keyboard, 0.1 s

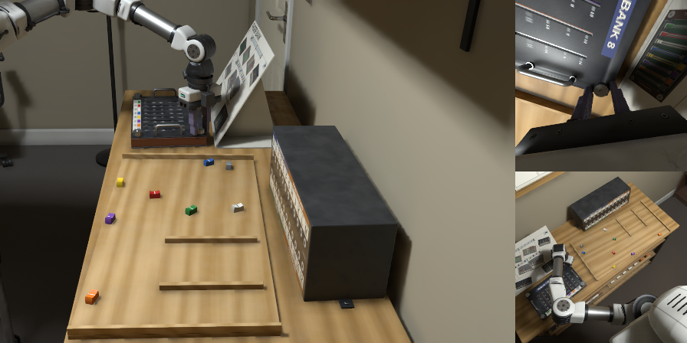R -130 612 1477, 0 100 0, 74 0 68, 31. Base. Camera 1462, 2 45 89, 100 -5 0

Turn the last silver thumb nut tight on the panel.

> x31
